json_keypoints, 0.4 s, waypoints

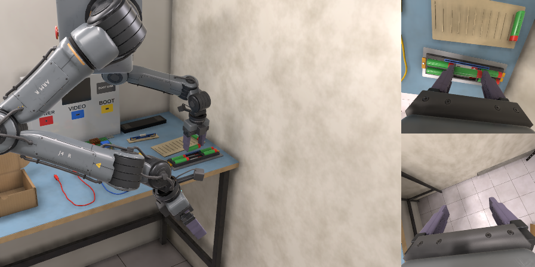R 219 -317 203, 53 11 -84, 16 -99 -3, 94. L 381 344 62, -2 16 -99, 92 38 4, 64. Base. Camera -37 -1276 969, 24 86 -45, 97 -24 6
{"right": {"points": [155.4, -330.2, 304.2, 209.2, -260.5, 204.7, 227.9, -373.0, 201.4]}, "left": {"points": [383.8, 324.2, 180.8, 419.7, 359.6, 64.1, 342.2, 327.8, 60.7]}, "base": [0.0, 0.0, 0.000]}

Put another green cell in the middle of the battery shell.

{"right": {"points": [154.8, -330.0, 303.9, 208.6, -260.2, 204.5, 227.3, -372.6, 201.1]}, "left": {"points": [388.1, 320.5, 171.4, 415.8, 353.9, 53.5, 346.5, 327.8, 53.1]}, "base": [0.2, 0.0, -0.001]}
